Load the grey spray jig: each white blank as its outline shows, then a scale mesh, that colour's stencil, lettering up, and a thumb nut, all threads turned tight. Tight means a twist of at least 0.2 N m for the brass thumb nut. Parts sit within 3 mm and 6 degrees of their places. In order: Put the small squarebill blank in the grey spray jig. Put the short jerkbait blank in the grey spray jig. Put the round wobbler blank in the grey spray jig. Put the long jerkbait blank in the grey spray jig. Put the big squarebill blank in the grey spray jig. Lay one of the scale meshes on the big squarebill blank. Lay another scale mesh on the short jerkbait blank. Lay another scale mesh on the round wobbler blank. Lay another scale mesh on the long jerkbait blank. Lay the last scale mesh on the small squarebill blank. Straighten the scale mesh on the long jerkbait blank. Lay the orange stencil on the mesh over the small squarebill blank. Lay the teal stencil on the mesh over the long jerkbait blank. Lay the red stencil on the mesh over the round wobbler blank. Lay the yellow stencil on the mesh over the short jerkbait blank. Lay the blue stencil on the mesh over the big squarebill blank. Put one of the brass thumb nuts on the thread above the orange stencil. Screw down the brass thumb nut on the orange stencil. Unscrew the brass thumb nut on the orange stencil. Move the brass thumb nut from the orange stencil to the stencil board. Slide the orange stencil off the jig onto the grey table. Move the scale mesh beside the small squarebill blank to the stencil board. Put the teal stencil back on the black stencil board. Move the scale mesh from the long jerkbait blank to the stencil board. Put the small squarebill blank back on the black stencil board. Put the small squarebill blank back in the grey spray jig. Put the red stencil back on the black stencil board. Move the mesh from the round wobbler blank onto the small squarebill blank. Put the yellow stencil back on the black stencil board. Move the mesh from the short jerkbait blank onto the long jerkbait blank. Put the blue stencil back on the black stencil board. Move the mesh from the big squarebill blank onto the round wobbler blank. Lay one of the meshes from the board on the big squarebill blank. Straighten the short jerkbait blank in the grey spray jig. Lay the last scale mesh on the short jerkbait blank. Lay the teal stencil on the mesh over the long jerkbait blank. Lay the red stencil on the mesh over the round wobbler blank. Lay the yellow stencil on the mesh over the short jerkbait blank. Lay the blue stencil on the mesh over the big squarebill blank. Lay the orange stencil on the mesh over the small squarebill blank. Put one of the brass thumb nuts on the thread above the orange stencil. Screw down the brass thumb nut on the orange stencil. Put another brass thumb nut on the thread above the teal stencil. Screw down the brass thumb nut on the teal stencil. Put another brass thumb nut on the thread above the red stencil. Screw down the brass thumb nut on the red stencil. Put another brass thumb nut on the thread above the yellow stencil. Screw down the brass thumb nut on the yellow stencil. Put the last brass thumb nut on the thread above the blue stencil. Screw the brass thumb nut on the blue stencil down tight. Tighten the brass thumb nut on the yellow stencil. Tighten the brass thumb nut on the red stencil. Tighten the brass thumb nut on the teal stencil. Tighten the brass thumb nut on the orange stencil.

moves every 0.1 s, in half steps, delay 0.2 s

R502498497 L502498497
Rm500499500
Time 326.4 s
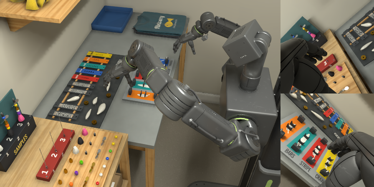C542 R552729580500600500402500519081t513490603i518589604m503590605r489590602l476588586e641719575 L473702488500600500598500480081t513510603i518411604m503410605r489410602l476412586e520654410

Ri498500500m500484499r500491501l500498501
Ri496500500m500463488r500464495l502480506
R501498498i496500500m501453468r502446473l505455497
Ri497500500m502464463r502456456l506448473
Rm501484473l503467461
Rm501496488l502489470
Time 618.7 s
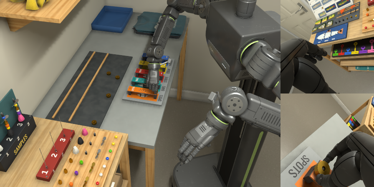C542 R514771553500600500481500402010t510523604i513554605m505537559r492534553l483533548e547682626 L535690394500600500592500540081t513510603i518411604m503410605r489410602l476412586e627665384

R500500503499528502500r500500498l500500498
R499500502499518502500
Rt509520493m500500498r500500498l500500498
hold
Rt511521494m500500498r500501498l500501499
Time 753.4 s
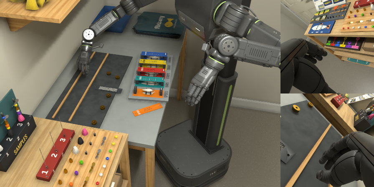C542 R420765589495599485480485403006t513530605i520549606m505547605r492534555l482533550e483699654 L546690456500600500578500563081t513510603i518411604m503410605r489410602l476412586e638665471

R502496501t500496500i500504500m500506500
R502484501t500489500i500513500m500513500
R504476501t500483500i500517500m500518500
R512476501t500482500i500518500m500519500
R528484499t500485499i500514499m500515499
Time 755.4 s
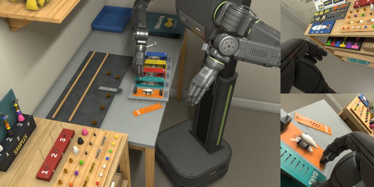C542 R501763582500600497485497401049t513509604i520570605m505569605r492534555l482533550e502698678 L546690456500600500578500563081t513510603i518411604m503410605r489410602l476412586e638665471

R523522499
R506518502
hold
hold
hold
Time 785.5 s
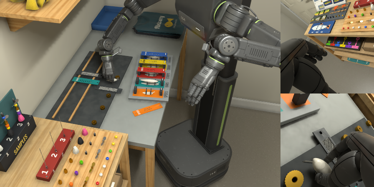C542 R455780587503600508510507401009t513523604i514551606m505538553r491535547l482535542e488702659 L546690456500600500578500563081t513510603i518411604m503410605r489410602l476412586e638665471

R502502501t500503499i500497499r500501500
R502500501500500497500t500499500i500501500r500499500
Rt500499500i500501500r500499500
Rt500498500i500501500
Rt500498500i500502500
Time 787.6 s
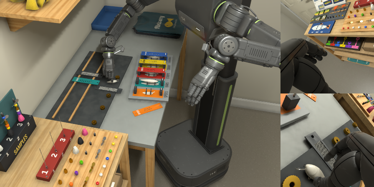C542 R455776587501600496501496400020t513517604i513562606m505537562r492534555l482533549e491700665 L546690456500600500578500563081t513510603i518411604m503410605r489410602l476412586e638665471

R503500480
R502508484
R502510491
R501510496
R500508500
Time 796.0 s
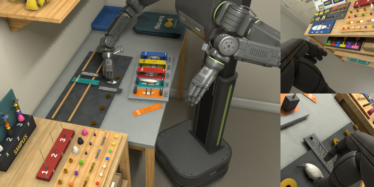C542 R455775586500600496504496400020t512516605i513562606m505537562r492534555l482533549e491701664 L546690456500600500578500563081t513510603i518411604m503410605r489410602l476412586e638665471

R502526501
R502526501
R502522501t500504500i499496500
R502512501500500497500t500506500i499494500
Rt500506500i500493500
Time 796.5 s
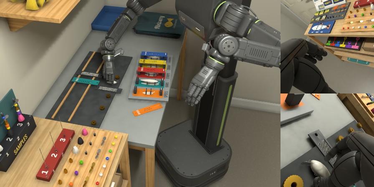C542 R455780586500600496505496400020t512517605i513561606m505537562r492534555l482533549e492704662 L546690456500600500578500563081t513510603i518411604m503410605r489410602l476412586e638665471

Rt500506500i500493500
Rt500505500i501493500
Rt500501499i500496499
Rt500505499i501493498
Rt501510497i502489496m500500498r500500498l501500499
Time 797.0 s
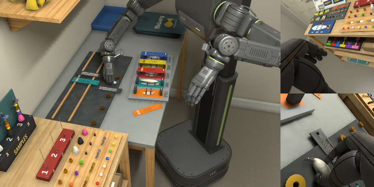C542 R455781586501600496504496400010t512523605i513554606m505537562r492534555l482533549e492704662 L546690456500600500578500563081t513510603i518411604m503410605r489410602l476412586e638665471

Rt501514496i502488496m500500497l501500498
Rr500500497
Rt502514496i502488496m500500497l500500498
R502490501t502513496r500500498l500500498
R502476501m500500497r500500498
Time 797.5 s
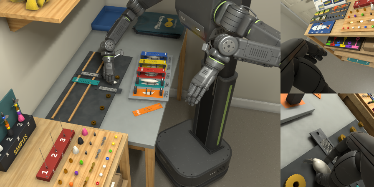C542 R455781586501600496504496400009t512524604i513552605m506537559r492534553l482533547e492704662 L546690456500600500578500563081t513510603i518411604m503410605r489410602l476412586e638665471

R510450497
R525426489501498498500m500500497r500500498l500500498
R556416474
R592424456504500498500
R625444441506500499500m500501498r500501498l500501499
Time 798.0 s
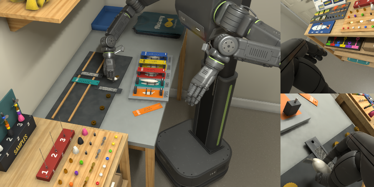C542 R459770584502600497505497400009t513524604i514552605m506537555r492534550l482533545e491699666 L546690456500600500578500563081t513510603i518411604m503410605r489410602l476412586e638665471

R644466432507500498500
R652484428505500496500
R652494425505500496500
R639502433r500501499l500501499
R616512444503500500500
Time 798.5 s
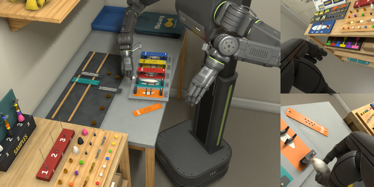C542 R488763570503600502505502400009t513524604i514552605m506538553r492534548l482534544e493703664 L546690456500600500578500563081t513510603i518411604m503410605r489410602l476412586e638665471

R584524460
R548532478
R520530493
R507520500
hold
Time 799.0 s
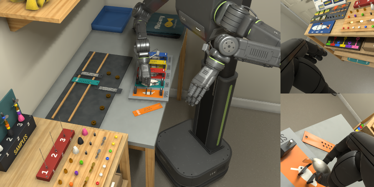C542 R505768562503600503505503400009t513524604i514552605m506538553r492535548l482535543e499714657 L547690456500600500578500563081t513510603i518411604m503410605r489410602l476412586e638665471

hold
hold
hold
R500504503500496500500
R499510502502494501500
R500516500
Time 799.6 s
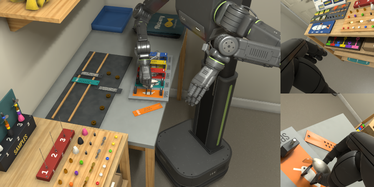C542 R505769562503600503506503400009t513524604i514552605m506538553r492535547l482535543e499714657 L546690456500600500578500563081t513510603i518411604m503410605r489410602l476412586e638665471

R502522501500496500500
R503526502
R503526502
R500524503
R500518503
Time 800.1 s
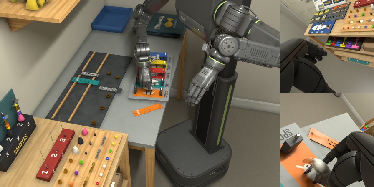C542 R505774562503600504509504400009t513524604i514552605m506538553r492535547l482535543e500715656 L546690456500600500578500563081t513510603i518411604m503410605r489410602l476412586e638665471

Rt503513497i501488496r499501499
R502504501t502510498i501491497r500501499
Rt500503499i500497499r500501500
Rt499499500i501500500r500499501
Rt499499500i500501500
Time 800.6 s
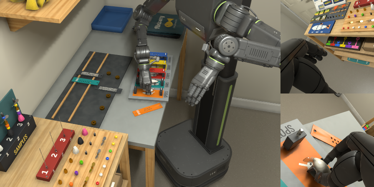C542 R505777562503600504509504400010t513523605i513553605m506538553r492536547l482535543e500715656 L546690456500600500578500563081t513510603i518411604m503410605r489410602l476412586e638665471

R500500503500500497500t500498500i501502500
Rt500498500i500502500
Rt500494500i500507500m500500501r500500501l500499501
Rt500495500m500499505r500498502
Rt500497500i499505500m500498506r500499505l500498504
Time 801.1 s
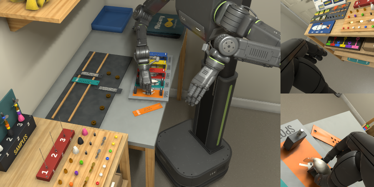C542 R505777562504600504509503400015t513520605i514557606m506538553r492535548l482535543e500715656 L546690456500600500578500563081t513510603i518411604m503410605r489410602l476412586e638665471

Rm500499506l500499503
R500496500t500499500i499502500m500500505r500500503l501499505
R502486501t500493500i500507500r500500502
R502472504t500492500i500508500r500500502l501500503
R502452514499504502500
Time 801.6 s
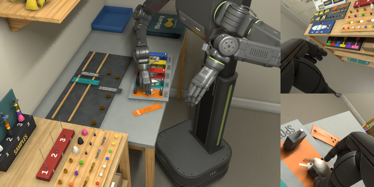C542 R505776562504600504509503400022t512515605i512564606m506536561r492534553l482533548e500715656 L546690456500600500578500563081t513510603i518411604m503410605r489410602l476412586e638665471

R505438531499508502500r500500502l500500501
R510440564498512503500r500500501
R515452598495516504500
R518470625495522504500
R521484637495524504500
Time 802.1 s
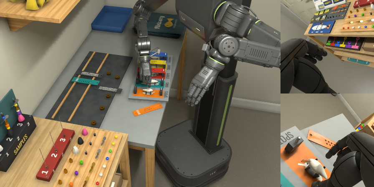C542 R506765571503600502502502400032t512509605i513570606m506537562r492534555l482533550e501708667 L546690456500600500578500563081t513510603i518411604m503410605r489410602l476412586e638665471

R521492634496522505500
R522498623496518505500
R516502596498512503500
R513506567
R507514538
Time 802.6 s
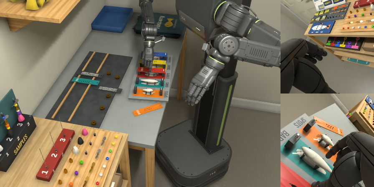C542 R509763597499600498487498401032t512509605i513570606m506537562r492534555l482533550e507687688 L546690456500600500578500563081t513510603i518411604m503410605r489410602l476412586e638664471

R504520518500502500500
R502518507
hold
hold
hold
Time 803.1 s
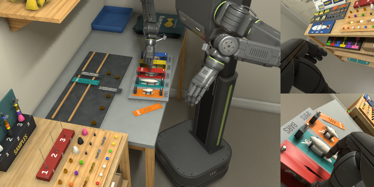C542 R510766602499600498486498401032t512509605i513570606m506537562r492534555l482533550e508684689 L546690456500600500578500563081t513510603i518411604m503410605r489410602l476412586e638664471

hold
Ri500501500m500500501
Rt500495501i502506501m499501510
Rt500489500i504513500m498511528
Rt500484499i505516499m499537540
Rt500485498i506513498m500549532
Rm501541515
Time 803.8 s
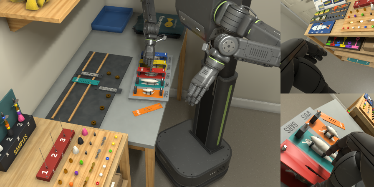C542 R510766602499600498486498401053t512499605i516582606m504547591r492534555l482533550e508684689 L546690456500600500578500563081t513510603i518411604m503410605r489410602l476412586e638664471

Rm502523502
hold
hold
Rt500505501i500495501m500494499
R499500502500500497500t500511502i500489501m500488500
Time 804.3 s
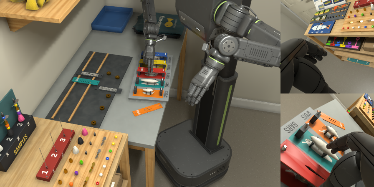C542 R510766602499600498486498401081t512489603i520589604m506589606r492534555l482533550e508684689 L546690456500600500578500563081t513510603i518411604m503410605r489410602l476412586e638664471

Rt500514501i500487501m500489500
Rt500513500i500489500m500488500
R502498501t500510500i500491500m500494500
Rt500504500i500497500m500495500
Rt500502500i500501500m500499500
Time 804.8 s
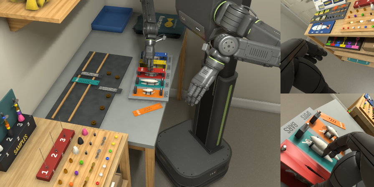C542 R510766602501600498486498401055t513506605i520573606m506574605r492534555l482533550e508684689 L546690456500600500578500563081t513510603i518411604m503410605r489410602l476412586e638664471

Rt500506500i500499500m500497500r500500499l500500499
Rt500501500r500500501l501500500
Rt500502500i500499500r500501500l501500500
Rt500498500i500499500r500500501
R500502500
R500508500
R500514500
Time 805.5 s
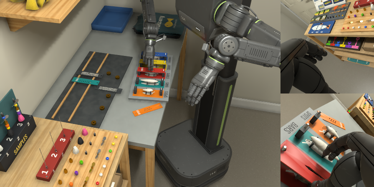C542 R510766602501600498486498401048t513510605i520571606m505570605r492534556l483533550e508684689 L546690456500600500578500563081t513510603i518411604m503410605r489410602l476412586e638664471

R502522501
R502524501
R500524503
R502520501
R502514501
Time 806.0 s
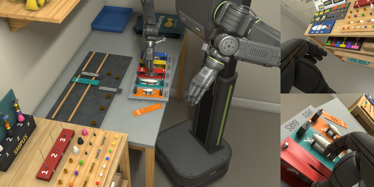C542 R510770602501600498485498401049t512509605i520570606m505570605r492534556l483533550e509687688 L546690456500600500578500563081t513510603i518411604m503410605r489410602l476412586e638664471

R502508501t500502500i500498500m500497500
Rt500504500i500496500m500495500
R499502502t500504500i500496500m500495500
Rt500504500i500495500m500495500
Rt500504500i500495500m500495500
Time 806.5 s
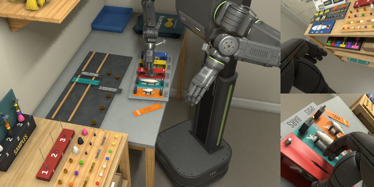C542 R510772602501600498486498401044t513511605i520568606m505567605r492534556l483533550e510689688 L546690456500600500578500563081t513510603i518411604m503410605r489410602l476412586e638664471

R502500501t500504500i500494500m500495500
Rt500504500i500494500m500494500
Rt500500499m500500499
Rt500505499i500498499m500498499r500500499
Rt501510499i499497499m500497499r500500497l500500498
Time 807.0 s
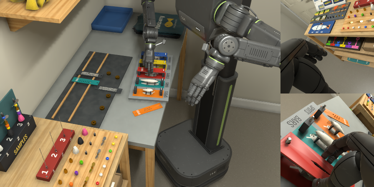C542 R510773602501600498486498401035t513513605i520561606m506561606r492534556l483533550e510689688 L546690456500600500578500563081t513510603i518411604m503410605r489410602l476412586e638664471

Rt501510499
Ri499496499m500496499l500500498
Rr500500498l500500498
Rr500500498l500500498
R502498501r500500498l500500498
R502496501
R502492501t500508499r500500498l500501498
